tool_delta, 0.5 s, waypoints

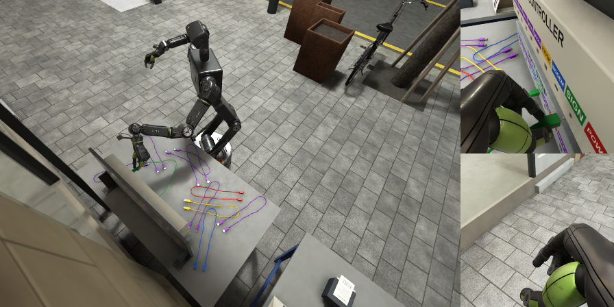R -614 1126 1639, -23 79 -56, -92 1 38, 18, tips 15 23 125, 15 69 125, 6 44 74, -10 40 66, -21 39 60. L -461 1101 631, -35 83 -44, -78 0 63, 4, tips 17 -33 125, 16 -59 126, 6 -45 62, -10 -43 56, -22 -42 50. Base. Camera 1310, 6 82 57, 100 -8 0

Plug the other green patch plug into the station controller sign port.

R500500500500500500499t500500499i500500500m500500499l501500500 L504500505499501501496t501485495i502515495m500500501r500501500l500500500 B500500500
